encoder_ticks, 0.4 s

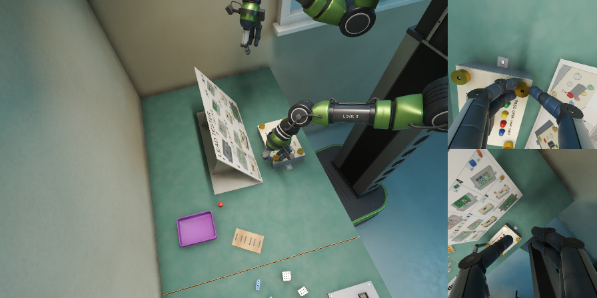R joints 31 -6 129 40 -105 123, 393 -331 347, 0 0 -100, -74 -68 0, 29, tips 0 -24 145, 12 23 146, -12 23 147. L joints -42 3 71 -35 -47 -121, 430 -32 66, -1 0 -100, 100 -2 -1, 18, tips 0 20 145, 12 -15 147, -12 -16 147. Torso joints 833. Base. Camera 724 365 926, -13 -51 -85, -92 38 -9
2404,1975,3518,2501,849,3449,29,0,-24,145,12,23,146,-12,23,147,1570,2083,2851,1653,1511,669,18,0,20,145,12,-15,147,-12,-16,147,833,0,0,2048

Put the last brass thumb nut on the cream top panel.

2404,1975,3517,2501,849,3449,29,0,-24,146,12,23,147,-12,22,147,1534,2213,2681,1600,1115,1267,26,0,22,145,12,-21,147,-12,-21,147,833,0,0,2048
